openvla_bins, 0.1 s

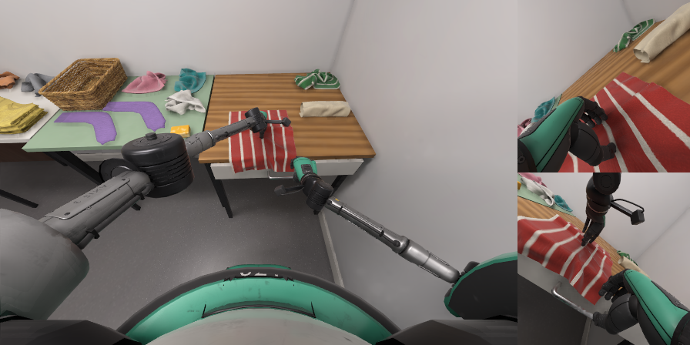R 140 0 675, -2 20 98, -3 -98 20, 30, tips 15 24 125, 21 69 126, 4 69 125, -13 70 122, -28 72 110. L 15 -185 771, 2 39 92, -5 92 -39, 44, tips 15 -18 124, 21 -77 126, 4 -77 125, -13 -78 121, -28 -80 109. Base. Head 0 52. Camera 1349, 0 -57 -82

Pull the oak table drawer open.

128 128 128 128 128 128 80 128 128 128 128 128 128 128 128 128 128 128 128 128 128 128 128 128 128 128 128 128 120 128 129 128 128 128 128 128 128 128 128 128 128 128 128 128 128 128 128 128 128
